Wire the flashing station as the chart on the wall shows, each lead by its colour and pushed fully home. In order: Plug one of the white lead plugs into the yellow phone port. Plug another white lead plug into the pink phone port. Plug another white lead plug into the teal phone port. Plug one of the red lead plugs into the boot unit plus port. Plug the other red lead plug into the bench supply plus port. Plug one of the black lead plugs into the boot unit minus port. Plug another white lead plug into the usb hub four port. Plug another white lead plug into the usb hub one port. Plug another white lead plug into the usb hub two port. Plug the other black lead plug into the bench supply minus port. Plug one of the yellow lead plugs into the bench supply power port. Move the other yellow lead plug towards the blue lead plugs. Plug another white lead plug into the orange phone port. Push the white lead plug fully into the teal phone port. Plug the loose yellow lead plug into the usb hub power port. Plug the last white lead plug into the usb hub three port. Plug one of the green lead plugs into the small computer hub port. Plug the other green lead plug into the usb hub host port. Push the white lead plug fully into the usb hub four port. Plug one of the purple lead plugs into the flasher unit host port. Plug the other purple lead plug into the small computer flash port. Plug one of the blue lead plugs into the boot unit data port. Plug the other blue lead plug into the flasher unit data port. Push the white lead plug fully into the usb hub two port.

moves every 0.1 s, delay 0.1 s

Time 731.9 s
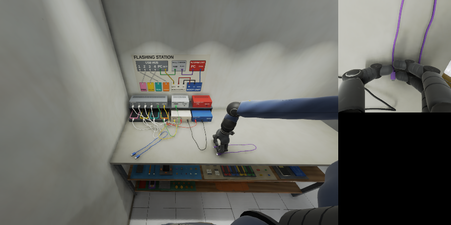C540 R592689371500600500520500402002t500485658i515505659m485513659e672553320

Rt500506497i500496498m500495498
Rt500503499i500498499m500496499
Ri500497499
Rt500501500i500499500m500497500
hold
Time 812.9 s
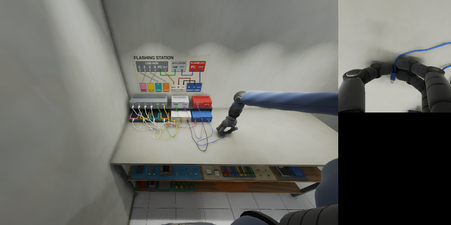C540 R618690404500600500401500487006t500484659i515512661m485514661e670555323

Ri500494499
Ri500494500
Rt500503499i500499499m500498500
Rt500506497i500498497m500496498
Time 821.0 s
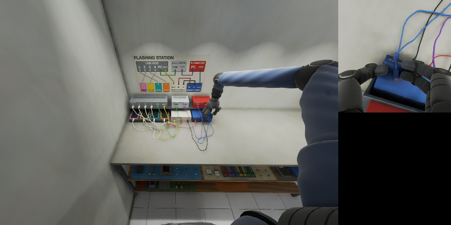C540 R592672440500600500406500467029t500473658i515525661m485525660e641542352

R498499496500493499500t500503499m500498499
R497499496500493500500t500503500i500497500m500497500
Rt500502499i500498499m500498499
Rt500501501i500499500m500499500
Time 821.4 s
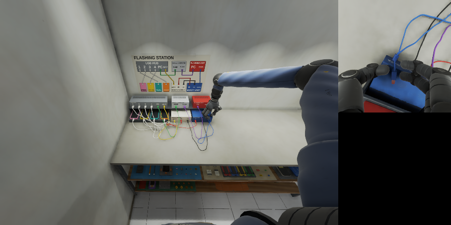C540 R591673439500600500409500458023t500477658i515522660m485522660e640541352

Rt500502499i500497499m500498499
Rt500501501i500497501m500497501
Rt500504501i500496501m500496501
Ri500496501m500496501
Rt500504500i500495500m500495500
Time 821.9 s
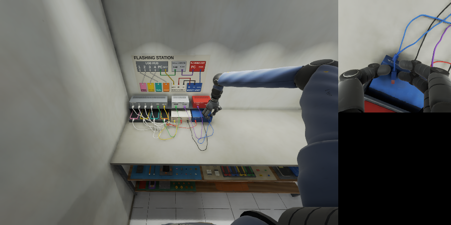C540 R591673439500600500409500458016t500480659i515518660m485519660e640541352

Rt500504500i500495500m500495500
Rt500504500i500495500m500495500
Rt500504500i500495500m500495500
Rt500499500i500495500m500500499
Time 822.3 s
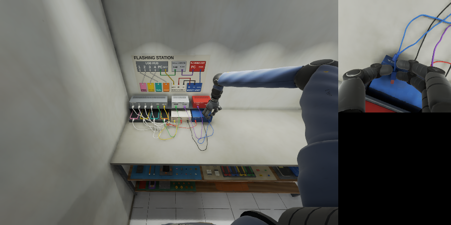C540 R591673439500600500409500458006t500484659i515512660m485514661e640541352

Rt500500499i500499499m500498499
Rt500505497i500497498m500495498
Rt500509495i500495496m500492496
Rt500510494i500493496m500491495
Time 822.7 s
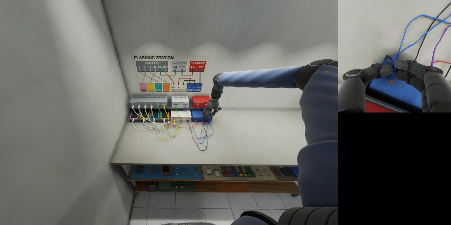C540 R591673439500600500409500458003t500485658i515509660m485513660e640541352

Rt500509495
hold
Rt500509495m500490496
hold
hold
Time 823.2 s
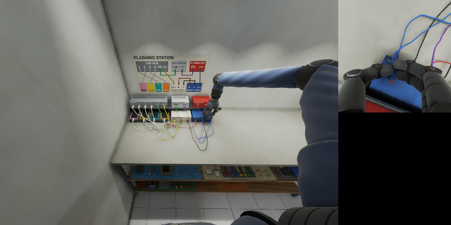C540 R591673439500600500409500458002t500486658i515507658m485513660e640541352

hold
R500489498499501503500
R501480498497502508500
R503474499495504514500
R504474500493505518500
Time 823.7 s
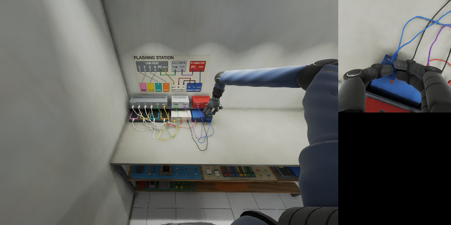C540 R592669439494600498409494459001t500486658i515507658m485513661e643541350

R505478501492506521500
R505483503492507523500e505514496
R506485504493507524500e506515496
R505485504494507524500
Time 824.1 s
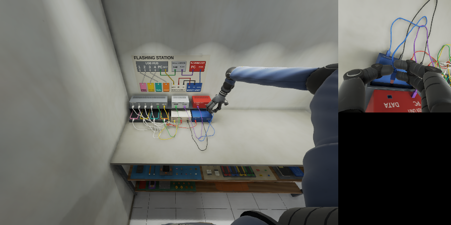C540 R593659440465593490412463470001t500486658i515507658m485513661e648543346

R504488503494506525500
R502493502495506525500
R500499501496507525500
R499502501496507526500t500508496i500496499
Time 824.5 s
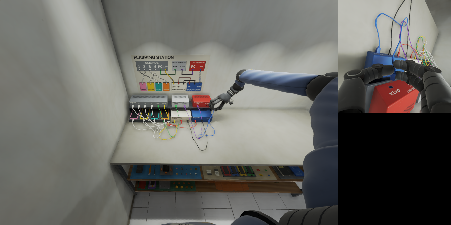C540 R594654442434574487429432482000t500488657i515506657m485512660e651551344

R499503500497507526500m500491495
R498504500498507525500e503543493
R498504499499506523500t500508495i500496498m500490495e503541491
R498503499500505521500
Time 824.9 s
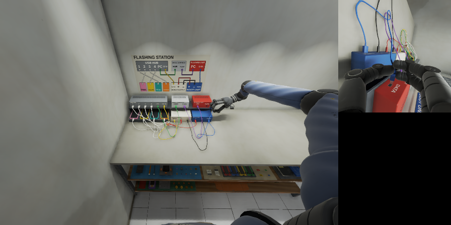C540 R593655443411544492456410492000t500488658i515505658m485512661e654567340

R498502499500505516500
R498501499500504511500
R499500498500502506500t500507496i500497499m500491496
Rt500506497i500498499m500492496
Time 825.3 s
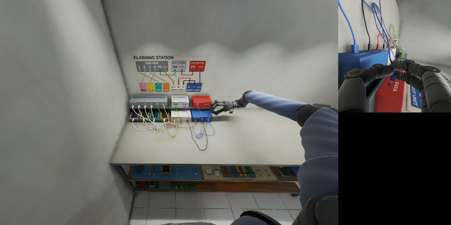C540 R592656444403523497478403494000t500488658i515505658m485512661e655581336

Rt500504499i500500501m500494498
Rm500494497
Rt500504498
hold
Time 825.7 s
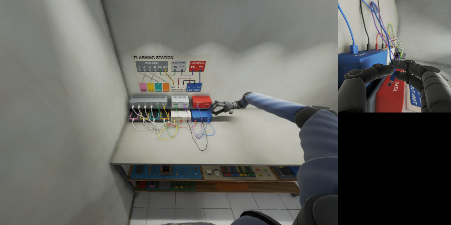C540 R592656444402521497479402494000t500488658i515505659m485512661e655582336

hold
R498499498
hold
R498498498
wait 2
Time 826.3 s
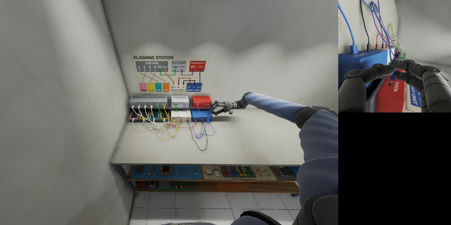C540 R592656444402521497480402494000t500488658i515505659m485512661e655582336

R495500503501503501500e499515500
R492502507501505501500e499522496
R491503507501505501500t500505497i500499499m500493496
R493500507502505501500t500506497i500498499m500492496
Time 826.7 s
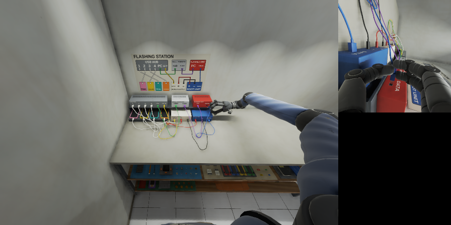C540 R590655446402520502480402494000t500488658i515505659m485512661e656585334

R495500503t500505497i500499499m500493496
R498498500500502500500
Rt500504498m500493497
hold
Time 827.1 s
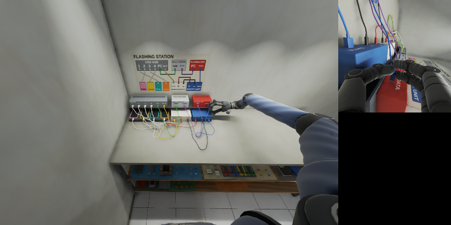C540 R589656448402519506480402494000t500488658i515505659m485512661e657589332

hold
R498499500
R496500501
R495499501
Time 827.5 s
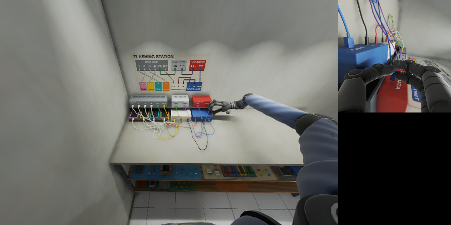C540 R588656449402519506480402494000t500488658i515505659m485512662e657590332

R496499501
R497498501
R498498501
R499498501
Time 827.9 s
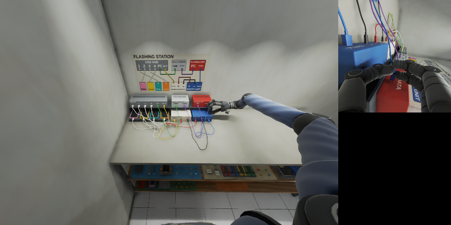C540 R587656450402519506480402494000t500488658i515505659m485512662e656590333

R499498501t500505497
Rt500506497i500498499m500492496
Rt500507496i500497498m500491495
Rt500508496i500496498
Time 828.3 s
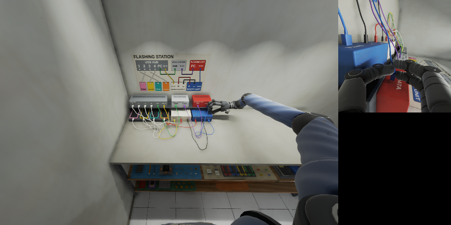C540 R587656450402519506480402494000t500488658i515505659m485512662e655590334

R499498501t500508495m500490495
Rt500509494i500495497m500489494
hold
R499498502
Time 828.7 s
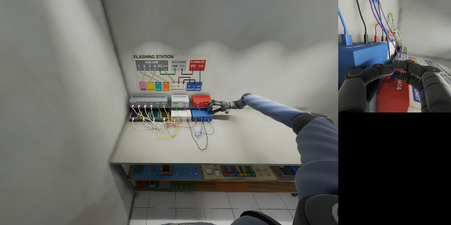C540 R587656451402519506480402494000t500488658i515504658m485512661e655590334

R499498503
R499498504
R499498506
R499498505
R499498504
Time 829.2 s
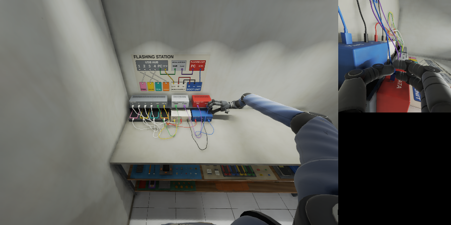C540 R587656452402519506480402494000t500488658i515504658m485512661e654590336

R499498498
hold
hold
hold
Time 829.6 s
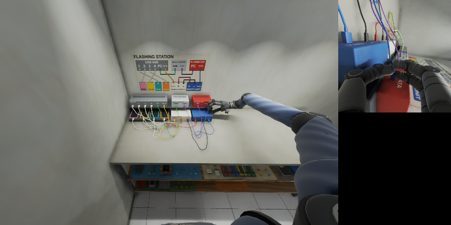C540 R587656451402519506480402494000t500488658i515504658m485512661e654590335

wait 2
R498498499
R498498501
R498498502
R498498503
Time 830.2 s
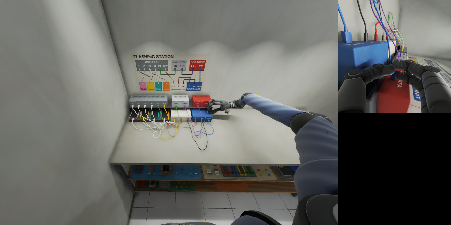C540 R587656452402519506480402494000t500488658i515504658m485512661e654590335

R498498504
R498498505
R498498505
R499498506
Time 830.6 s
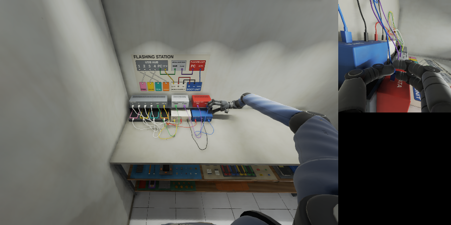C540 R587656453402520506480402495000t500488658i515504658m485512661e653590337

R499498499
hold
hold
hold
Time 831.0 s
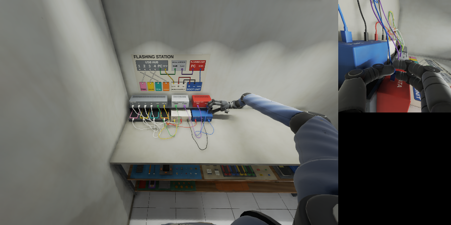C540 R587656452402520506480402495000t500488658i515504658m485512661e654590336

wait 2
R497498500
R497498500501500501500
R498498501501501502500
R498498502501501502500
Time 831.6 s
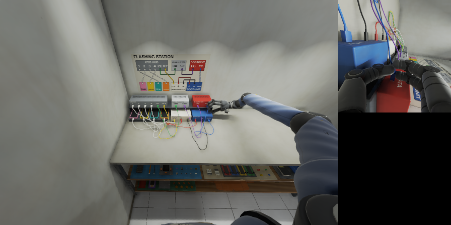C540 R587656452402519507480402494000t500488658i515504658m485512661e654590335

R497499502501501502500
R497499503
R497499504
R497498505
